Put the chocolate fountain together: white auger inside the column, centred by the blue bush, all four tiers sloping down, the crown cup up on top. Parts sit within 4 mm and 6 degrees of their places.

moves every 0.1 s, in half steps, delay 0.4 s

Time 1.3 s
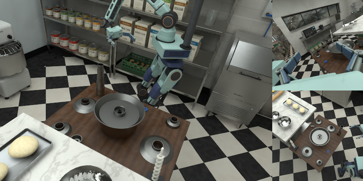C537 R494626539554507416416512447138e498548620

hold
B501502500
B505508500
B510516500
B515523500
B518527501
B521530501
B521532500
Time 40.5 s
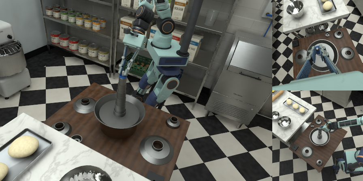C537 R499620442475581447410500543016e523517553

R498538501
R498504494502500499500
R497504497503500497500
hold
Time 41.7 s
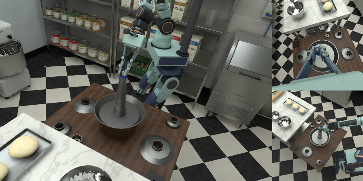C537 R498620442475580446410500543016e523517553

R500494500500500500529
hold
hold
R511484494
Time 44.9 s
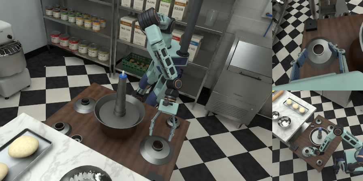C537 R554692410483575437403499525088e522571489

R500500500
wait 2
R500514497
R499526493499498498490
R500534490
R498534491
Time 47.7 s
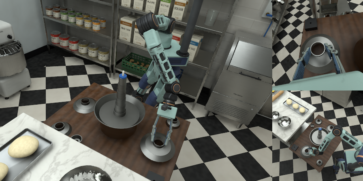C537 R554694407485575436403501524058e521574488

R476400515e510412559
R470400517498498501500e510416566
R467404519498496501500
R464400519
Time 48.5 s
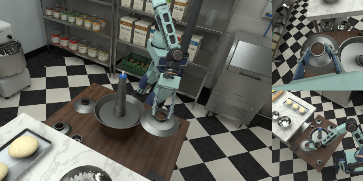C537 R547649412487575435402500520058e525536511

R455410527500496500500
R450414531500496500500
R444418533500496500500
R444424536500496500500e456496575
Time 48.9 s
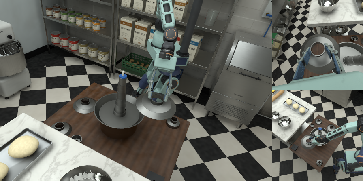C537 R540631416489575435401501517058e530522529

R432434540498496501500e448504576
R422446546497496500500e443514578
R420470550499496498500
R415490554500496500500
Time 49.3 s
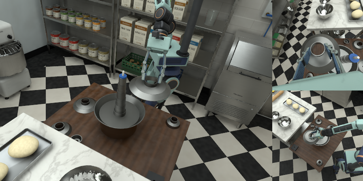C537 R529610424491575435401500514058e527516546

R418518552
R429540546500498500500
R456554528
R483560511
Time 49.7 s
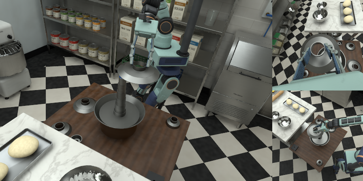C537 R515600433492575435401500512058e516519563

R498554501
R503540500
R501524502500500500500
R500510500
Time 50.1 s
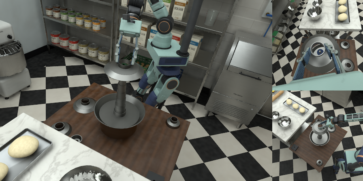C537 R498607444494575434400500509058e505525572

R500504500
hold
hold
hold
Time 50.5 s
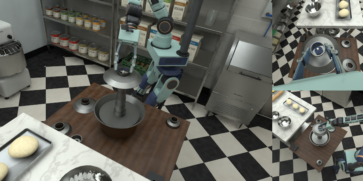C537 R498616444493575435400499509058e506525568

hold
R501518502
R501540502498500501500
R500558500
R501570502
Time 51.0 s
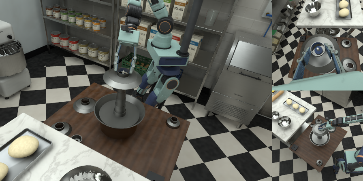C537 R498617444494575434400500509058e506525568

R503576503
R503574503e550488413
R501568502e535502417
R498572504e524514418
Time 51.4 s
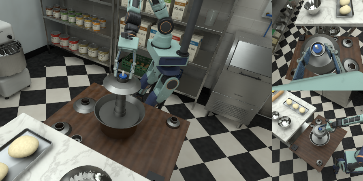C537 R498627444493574434400499509058e508523562

R498556501e511516441
R498540504
R498522504
R500510503
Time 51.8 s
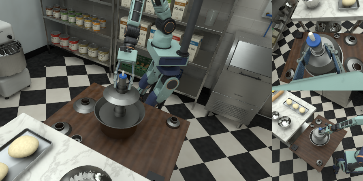C537 R498643444494574433400500509058e516522544

R500504500
hold
hold
R501498502
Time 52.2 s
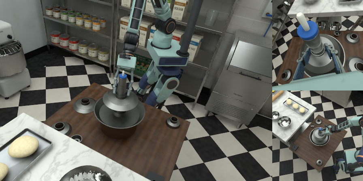C537 R498651444493574433400499510058e517525534

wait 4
R500500497
R500502497
R500506500
R498508501
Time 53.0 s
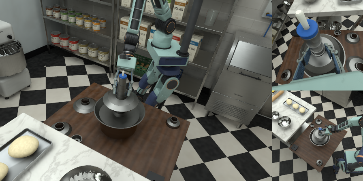C537 R498652444493575434400499510058e517525533

R501510502
R501510502
R501510502
R500510500
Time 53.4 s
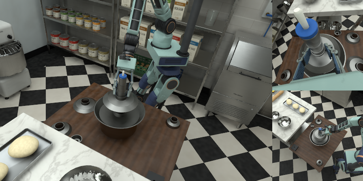C537 R498653444493574434400499510058e517526533

R500510500
R500510500
R501510502
R501510502
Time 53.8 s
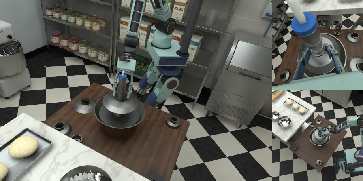C537 R498655444493574434400499510058e517527531

R500510500
R500508500
R500508500
R501510502
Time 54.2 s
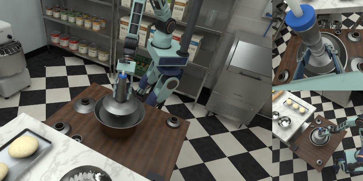C537 R498658444493574434400499510058e516528528

R501510502
R501510502
R500510500
R500510500
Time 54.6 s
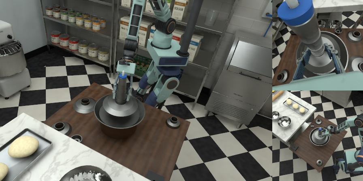C537 R498660443493574434400500510058e516530527

R500508500
R500504503
hold
hold
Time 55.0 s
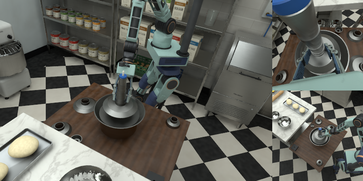C537 R498663444493574434400499510058e515531525

R500500500
hold
R500502500501500502525
hold
R500500500500500500500
hold
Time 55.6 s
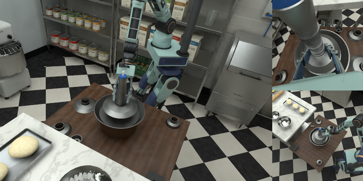C537 R498664444493574434400500510058e515532524

hold
hold
hold
hold
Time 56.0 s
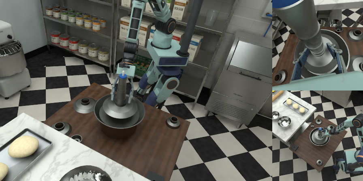C537 R498664444493575434400499510083e515532523

R501486517
R500472538
R490466560500502500500
R471470575502506499500
R451484576503508497500
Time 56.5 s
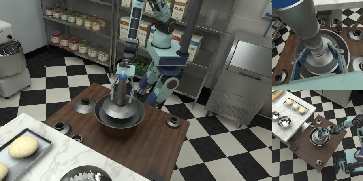C537 R498664444493575434400499510084e515532524

R433500570503508497500
R424518562504510499500
R421530552506512498500
R420540545506514498500
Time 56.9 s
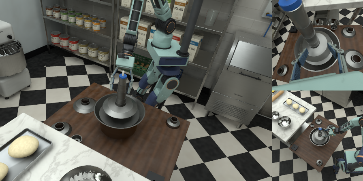C537 R494657458491575435401499513084e517525534

R421546539506516498500e449534508
R423554532507516499500e450540499
R423560529507518499500
R426562527507518499500
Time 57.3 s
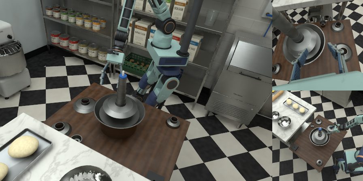C537 R477661471487577438402501521084e509527542

R429564524507518499500
R431568523507518499500
R437568518506516501500
R453554512504514499500
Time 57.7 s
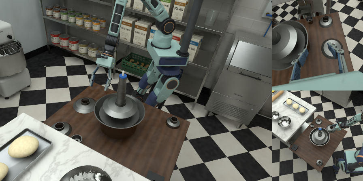C537 R460674478481581444406501533084e497536543

R473536504503510500500
R486520501
R494508499
R496502501
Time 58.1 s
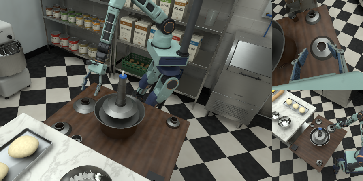C537 R447687483476583449410501543084e488548539

hold
hold
R500500500
hold
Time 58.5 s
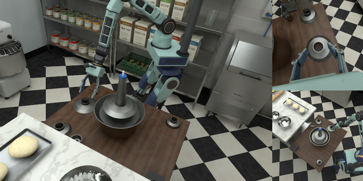C537 R443693483474584451412500547084e486553537

hold
R496512493
R493526485500500500489
R493534485
R494534487
R495532491
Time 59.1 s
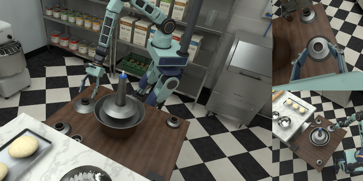C537 R443693483474583451412500547084e486553536

R496526495
R499516498
hold
hold
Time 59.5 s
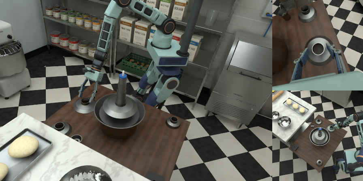C537 R441700480474584451412500547073e484559533

R500498500502500499468
hold
hold
hold
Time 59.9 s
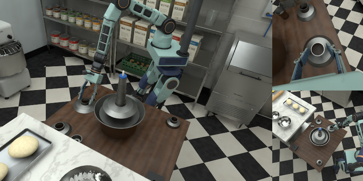C537 R441703480474583451412500547073e483563531

hold
hold
hold
hold
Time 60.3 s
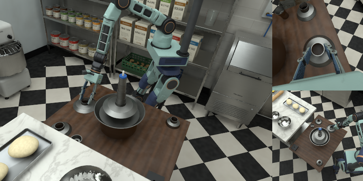C537 R441703480475584452412500547055e483562532

R502476499
R503448497
R508418494
R514400491500498500500e528424550
R523394487e529424561
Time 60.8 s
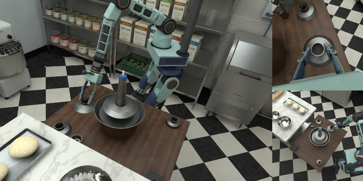C537 R441703480475584452412500547054e483562532

R526394484500498500500e529430567
R527396483
R530394480499498498500
R533398481499496498500
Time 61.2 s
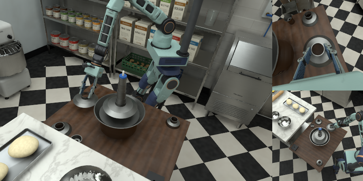C537 R442690479475584452412500547054e488549538

R533398481
R533396478
R538398477
R539402475499498498500
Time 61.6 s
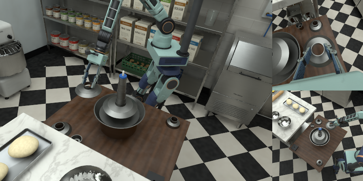C537 R449664475475584453411500546054e495535553

R541400474
R542402473
R546404470499498498500
R549406468
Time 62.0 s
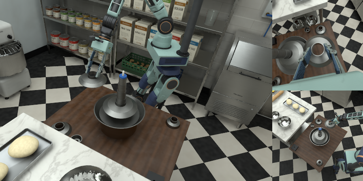C537 R457642471476585453411500545054e501528567

R552408465
R559414462
R564422455e523488494
R573444448e518492480
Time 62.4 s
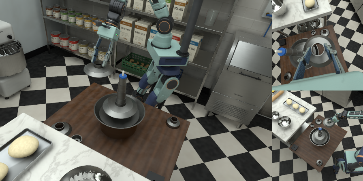C537 R467621465477585453410500544054e510522572

R577472442
R580504437
R572534443
R545556466
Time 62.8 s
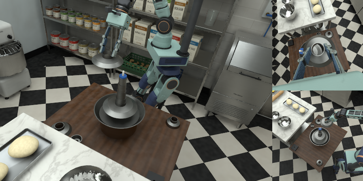C537 R480602457477585452410500544054e518518571

R517564489
R502556499
R498544501
R500528503
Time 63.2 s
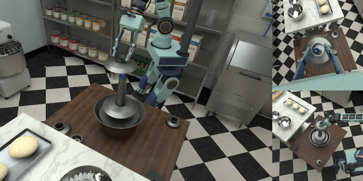C537 R496602444477585452410500544054e522516560

R500512503
hold
R500500500
hold
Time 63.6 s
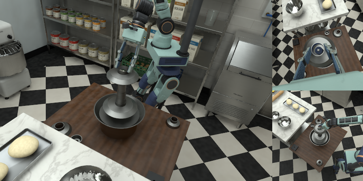C537 R498614442478585452410501543054e521517555

hold
hold
R501516502
R501536502
R501554502
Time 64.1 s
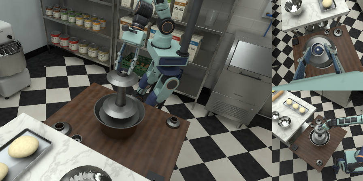C537 R498616442478585452410501543054e520517554

R501564502
R501568502
R501566502
R501552502501500502500
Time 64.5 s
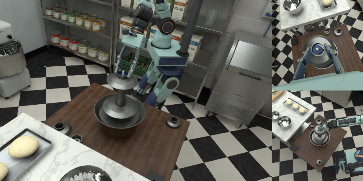C537 R498622442477585452410501543054e520518552

R500532500
R501518502
R501508502
hold
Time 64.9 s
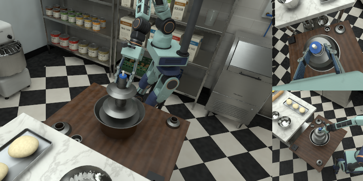C537 R498636443478585452410501543054e518521544

R500500500
R500500500
hold
hold
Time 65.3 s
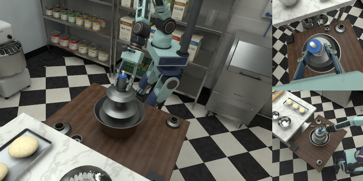C537 R499640443477585452410500543054e519522541

R501500502
R500504500
R500506500
R500508500
R501510502
R501512502
R500510500
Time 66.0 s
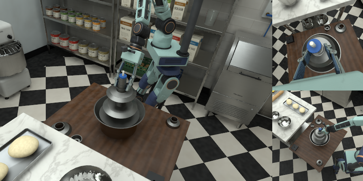C537 R499641443477585452410500543054e518522540

R498510501
R498510501
R500510500
R502510499
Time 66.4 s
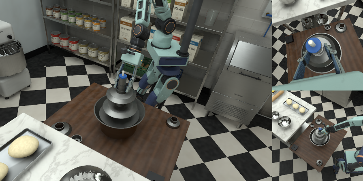C537 R499643443477585452410500543054e518523539

R500510500
R501510502
R501510502
R500510500
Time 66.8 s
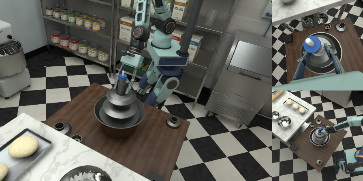C537 R499645443477585452410500543054e518523537

R500510500
R500510500
R500510500
R500510500
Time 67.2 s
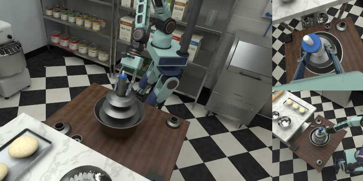C537 R499648443477585452410500543054e518524535

R500510500
R501508502
R501506502
R500504500
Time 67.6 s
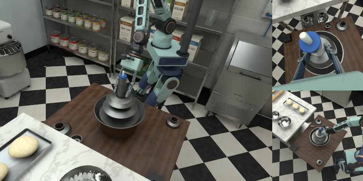C537 R499650442477585452410500543054e517525534

R500504500
hold
R500500500
hold
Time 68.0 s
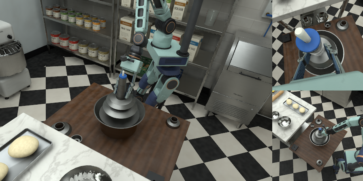C537 R499652443477585452410500543054e516527533

hold
hold
hold
hold
R500500500500500500524
